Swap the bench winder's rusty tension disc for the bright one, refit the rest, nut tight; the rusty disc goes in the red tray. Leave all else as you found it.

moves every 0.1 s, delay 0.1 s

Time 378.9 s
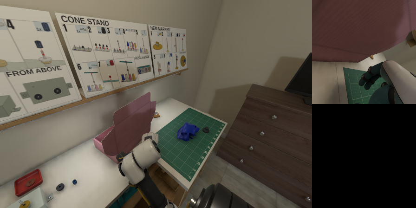C532 R499626348521594525482479596033t515523625i524571625m507571626r490540566l479539559e532640273 E452528

B502472498
B501479498
B501486499
B501492499
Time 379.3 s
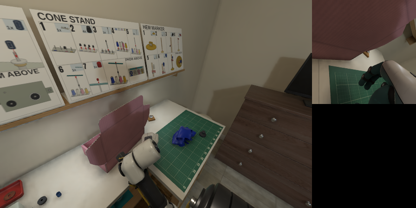C532 R499626348521595525482479596033t515523625i524571625m507571626r490540566l479539559e532640272 E452528

hold
hold
hold
hold
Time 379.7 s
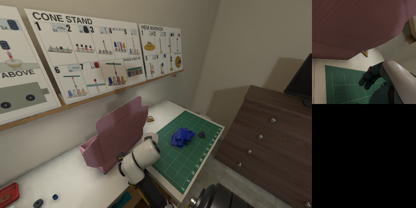C532 R499626349521594525482479596033t515523625i524571625m507571626r490540566l479539559e532640273 E452528

hold
R505494505501498497500t500495500i500505500m500505500
R511488511503496493500
R516482520504495489500
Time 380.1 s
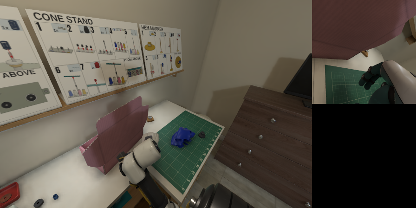C532 R500625350523594525481479596035t515522625i524572625m507572626r490540566l479539559e535640275 E452528

R517478527503495486500i500502500
R515474534503497485500
R512472536502499486500
R510470536501500488500
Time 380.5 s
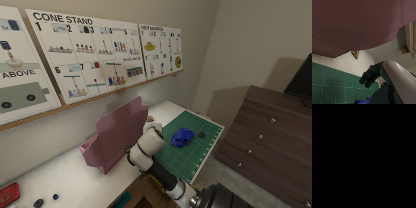C532 R507617361537587531471479593043t515518625i524576625m507576626r490540566l479539559e547632294 E452528

R509468536499501490500
R509467535499501491500
R509466535498500492500
R507465533497498494500
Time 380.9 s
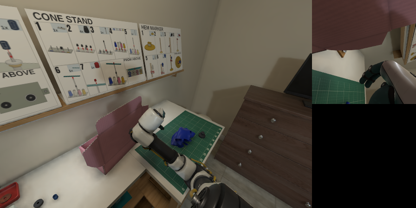C532 R512605376550581530469484594044t515518625i524576625m507576626r490540566l479539559e549620312 E452528

R505463532495495495500
R502464531492492497500
R500468531490490499500
R500477532487490502500
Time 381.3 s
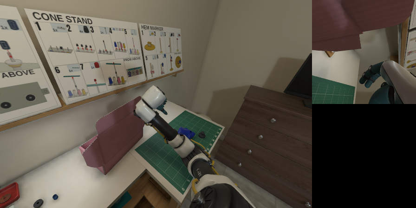C532 R515591390555579527462495592044t515518625i524576625m507576626r490540566l479539559e546607325 E452528

R501487533485491503500
R502497532485493504500
R502505530486494505500
R503510528486495505500
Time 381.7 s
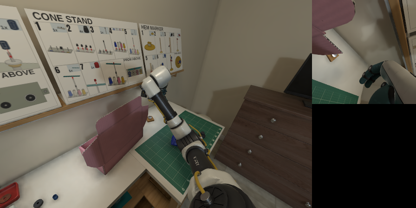C532 R515586403549585516451512586044t515518625i524576625m507576626r490540566l479539559e539596333 E452528

R504514525487495505500
R503517523488494505500
R502519520489494505500
R498521518491494506500
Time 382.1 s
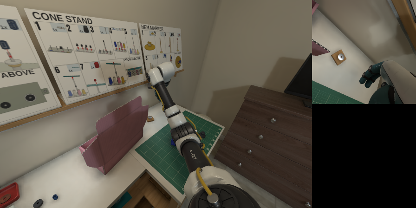C532 R517592414542591501443525579044t515518625i524576625m507576626r490540566l479539559e533589337 E452528

R495524517492493506500
R491525517495492507500
R486524517498492508500
R480519518503493508500
